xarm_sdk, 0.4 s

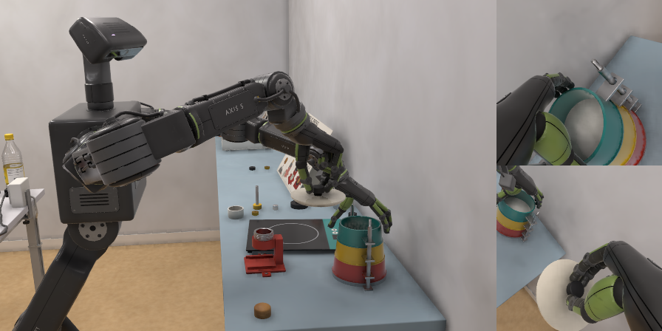R 491 -302 350, 1 -1 -100, 94 34 1, 17, tips 15 30 124, 24 62 125, 6 63 125, -10 43 56, -22 42 50. L 660 -14 134, 0 2 -100, -94 34 1, 96, tips 15 25 116, 21 -118 116, 4 -118 118, -12 -119 114, -28 -114 94. Base. Camera 289 -1299 664, 6 96 -26, 100 -7 -3
right.set_servo_cartesian([490.6, -302.4, 349.7, 179.7, 0.6, 110.2])
right.set_gripper_position(149)
right.move_thumb(15.1, 30.4, 124.2)
right.move_index(23.7, 61.7, 124.9)
right.move_middle(5.7, 62.8, 125.5)
right.move_ring(-9.7, 43.0, 55.8)
right.move_little(-21.8, 41.8, 50.4)
left.set_servo_cartesian([659.5, -14.0, 134.3, 179.5, 1.1, -109.9])
left.set_gripper_position(850)
left.move_thumb(14.8, 25.2, 115.7)
left.move_index(20.9, -117.7, 116.4)
left.move_middle(3.5, -118.3, 117.5)
left.move_ring(-12.3, -119.1, 114.2)
left.move_little(-28.1, -114.3, 94.4)
base.move(0.0, 0.0, 0.0)

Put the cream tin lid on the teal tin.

right.set_servo_cartesian([500.7, -285.3, 344.9, 179.7, 0.5, 110.6])
right.set_gripper_position(18)
right.move_thumb(15.7, 49.6, 118.1)
right.move_index(22.6, 53.4, 122.0)
right.move_middle(5.4, 52.0, 120.6)
right.move_ring(-9.8, 43.2, 55.6)
right.move_little(-21.2, 41.0, 51.0)
left.set_servo_cartesian([659.4, -13.7, 157.3, 179.5, 1.1, -109.8])
left.move_thumb(14.8, 23.9, 115.8)
left.move_index(20.9, -118.2, 115.8)
left.move_middle(3.6, -118.9, 117.3)
left.move_ring(-12.4, -119.2, 114.2)
left.move_little(-28.1, -115.1, 93.7)
base.move(-0.1, -0.2, 0.0)
